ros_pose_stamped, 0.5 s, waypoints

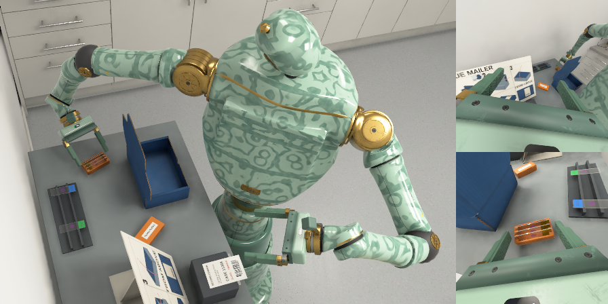R 109 -533 36, 44 73 -53, 85 -52 -2, 90. L 395 43 416, 9 -93 -35, -99 -7 -7, 110. Base. Camera 968 2 1435, -60 -7 -80, -30 94 15
right_pose: {position: {x: 0.1092, y: -0.5327, z: 0.0363}, orientation: {x: -0.764, y: -0.424, z: -0.421, w: 0.244}}
right_gripper: {position: 0.0904}
left_pose: {position: {x: 0.3947, y: 0.0432, z: 0.4159}, orientation: {x: 0.588, y: -0.574, z: 0.436, w: 0.366}}
left_gripper: {position: 0.1100}
base: {forward: 0.0000, left: 0.0000, turn_left: 0.000}

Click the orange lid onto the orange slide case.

right_pose: {position: {x: 0.1103, y: -0.5321, z: 0.0669}, orientation: {x: -0.762, y: -0.429, z: -0.421, w: 0.242}}
left_pose: {position: {x: 0.3948, y: 0.0434, z: 0.4158}, orientation: {x: 0.588, y: -0.574, z: 0.436, w: 0.366}}
base: {forward: 0.0000, left: -0.0002, turn_left: 0.000}
